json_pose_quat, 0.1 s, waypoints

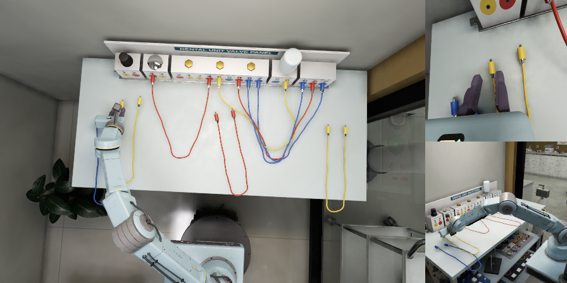R 700 401 50, 77 -1 -64, -2 -100 -1, 25. Base. Camera 494 35 1264, 9 1 -100, 5 -100 0
{"arm": {"position": [0.700, 0.401, 0.050], "rotation": [0.002, -0.905, 0.010, -0.425], "gripper": 0.025}, "base": [0.000, 0.000, 0.000]}

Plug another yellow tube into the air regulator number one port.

{"arm": {"position": [0.713, 0.402, 0.046], "rotation": [0.002, -0.905, 0.009, -0.425]}}
